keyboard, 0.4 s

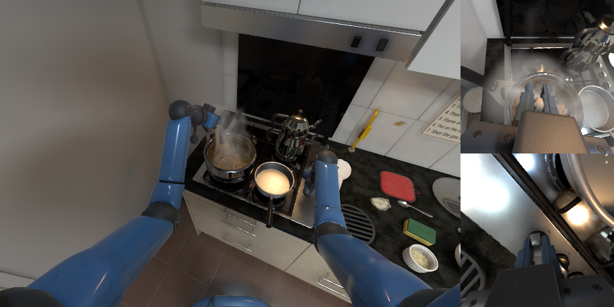R 359 824 472, 0 100 0, -57 0 82, 16. L -43 544 635, 49 64 59, 77 0 -64, 14. Base. Head 0 50. Camera 911, 0 77 64, 100 0 0

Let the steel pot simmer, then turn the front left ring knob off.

R> x16 L> d8 s25 x13
